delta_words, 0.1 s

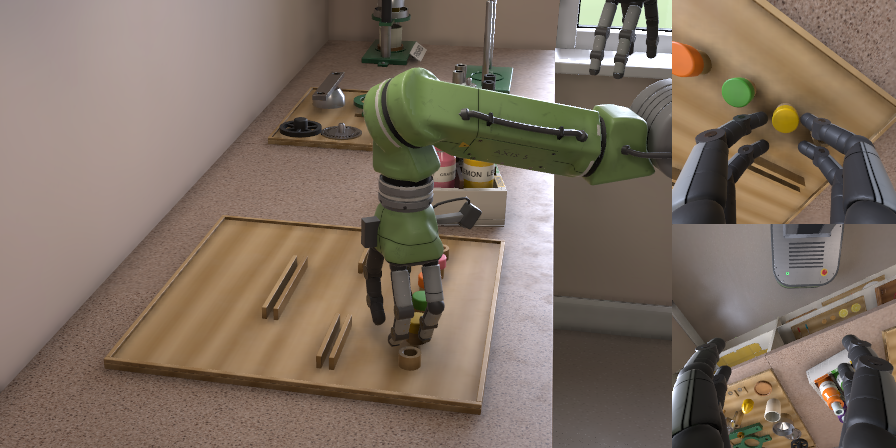R 444 371 1483, 0 100 0, -57 0 -82, 126, tips 18 -74 147, 18 74 147, -18 74 147, -18 -74 147. L 76 556 989, 0 100 0, 31 0 -95, 36, tips 18 26 147, 18 -26 147, -18 -25 147, -18 25 146. Base. Camera 591, 0 40 92, 100 0 0

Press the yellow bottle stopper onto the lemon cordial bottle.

R right 0 L away 1 tipaway 0 close 1i500500500m500500500r500500500 B500500500
